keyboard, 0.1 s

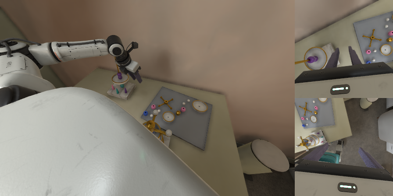R 308 89 -24, 0 100 0, 71 0 -70, 128. L -65 395 507, 25 91 33, 79 0 -61, 40. Base. Head 45 49. Camera 563, 0 75 66, 100 0 0

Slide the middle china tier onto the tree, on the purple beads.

L> d22 f6 s5 e1
